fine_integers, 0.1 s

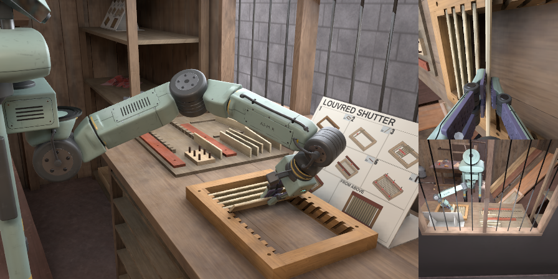R 708 -235 65, -5 64 -77, -1 -77 -64, 6. Base. Camera 122 -995 541, 44 84 -32, 89 -46 1
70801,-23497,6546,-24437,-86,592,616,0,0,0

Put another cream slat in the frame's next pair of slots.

70648,-22445,5346,-24478,96,94,32,-2,-5,0
